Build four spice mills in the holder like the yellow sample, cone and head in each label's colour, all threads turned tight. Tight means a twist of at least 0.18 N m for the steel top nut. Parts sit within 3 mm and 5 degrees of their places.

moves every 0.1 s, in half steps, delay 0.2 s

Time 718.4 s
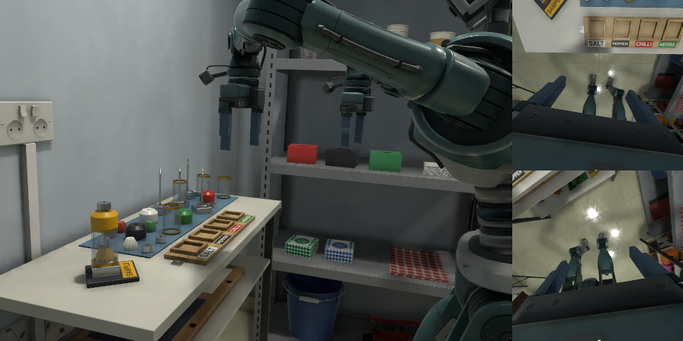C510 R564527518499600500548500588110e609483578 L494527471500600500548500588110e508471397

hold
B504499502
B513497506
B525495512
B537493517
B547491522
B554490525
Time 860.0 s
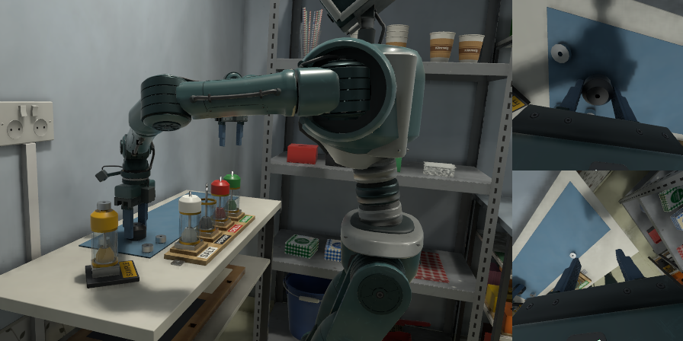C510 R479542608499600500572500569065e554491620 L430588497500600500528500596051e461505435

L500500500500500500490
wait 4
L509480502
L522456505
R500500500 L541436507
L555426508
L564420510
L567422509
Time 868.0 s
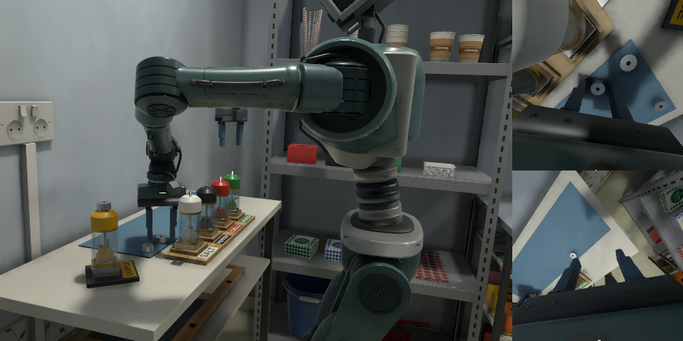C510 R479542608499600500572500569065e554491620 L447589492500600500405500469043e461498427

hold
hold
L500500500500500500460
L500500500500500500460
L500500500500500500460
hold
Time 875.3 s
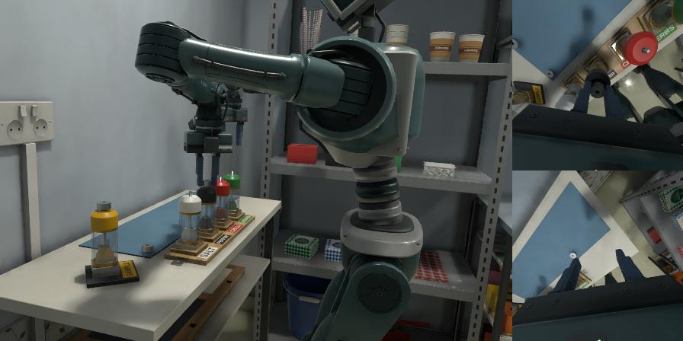C510 R479542608499600500572500569065e554490620 L473556501500600500597500525025e462484428

L500502500
hold
L500502500500500500511
hold
hold
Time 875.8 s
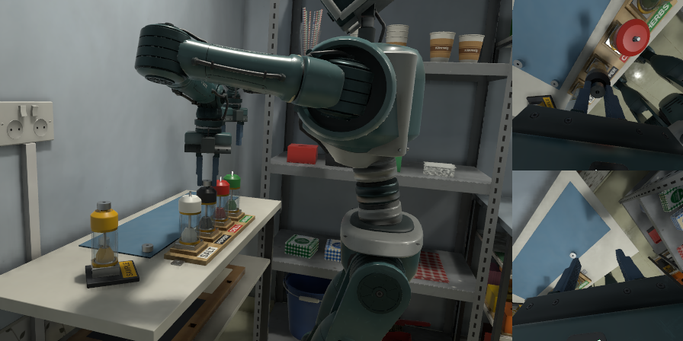C510 R479542608499600500572500569065e554490620 L473556501500600500600500510025e462484428

hold
L500500500500494500500
L500500500500464500500
L500500500500430500500
L500500500500408500500
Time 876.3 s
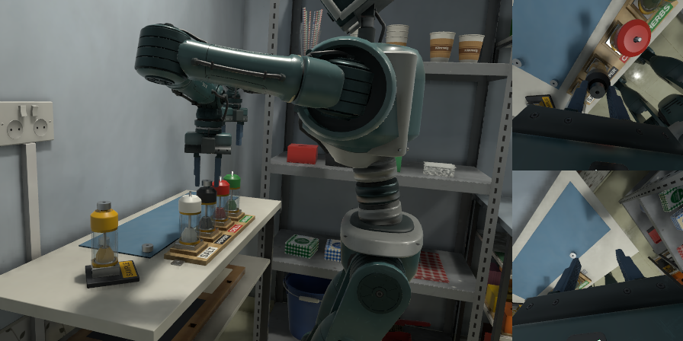C510 R479542608499600500572500569065e554490620 L473556501500600500599500515036e462485428

L500500500500396500500e502490501
L498498499500392500500
L500498500500392500500
L500498500502390501500
L500500500503390500500e502492501
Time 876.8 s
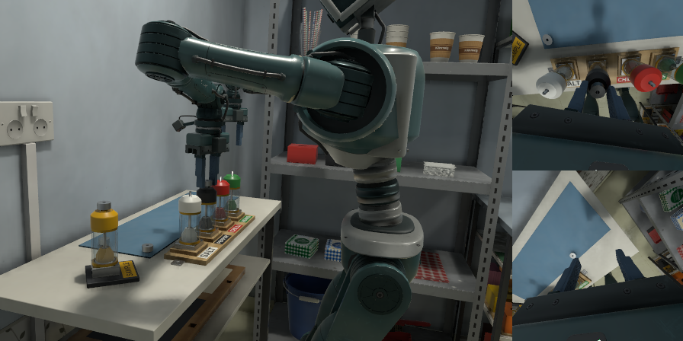C510 R479542608499600500572500569065e554491620 L473556501500600500548500588036e462483428

L500500500501390498500
L498500499500390500500
L500500500500392500500
L500500500500392500500e502490501
L500500500502390501500
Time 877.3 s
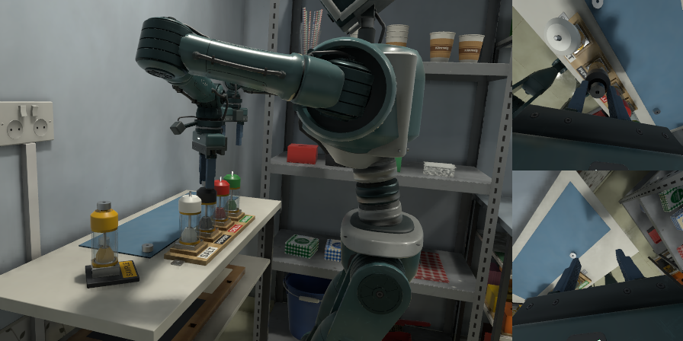C510 R479542608499600500572500569065e554491620 L473556501500600500447500585036e462482428

L500500500502390501500
L501500498501390498500e502492501
L500500500501392498500
L500500500500390500500
L500500500500390500500e503486505
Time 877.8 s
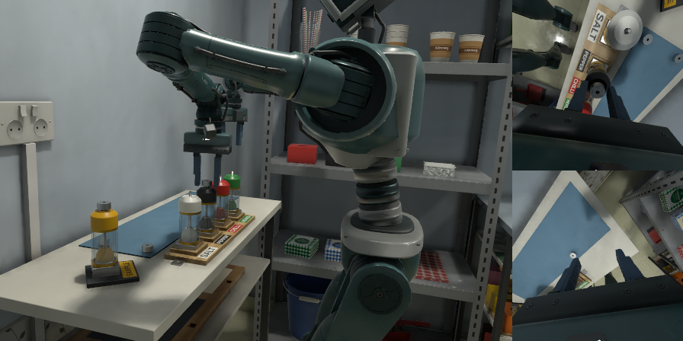C510 R479542608499600500572500569065e554491620 L473556500500600500400500497036e463480429

L500500500502390501500
L500500500500392500500
L500500500500392500500
L500500500500390500500
L500500500502390501500e503484505
